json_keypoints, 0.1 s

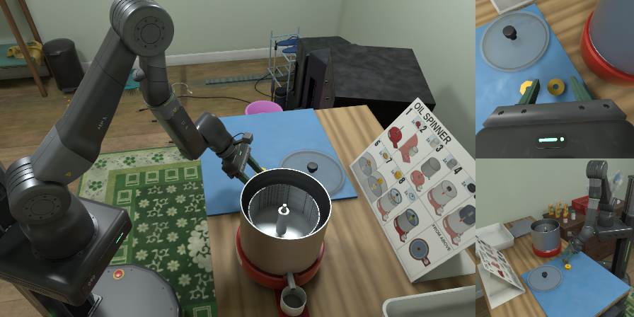R 476 355 891, 65 4 -76, 7 -100 0, 62. Base. Camera 649 -356 1688, -22 68 -70, 95 31 -1
{"arm": {"points": [397.3, 349.8, 982.1, 472.8, 395.7, 891.2, 478.2, 314.2, 891.3]}, "base": [0.0, 0.0, 0.000]}

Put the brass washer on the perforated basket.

{"arm": {"points": [397.5, 349.7, 962.7, 473.0, 395.5, 871.8, 478.4, 314.0, 871.8]}}
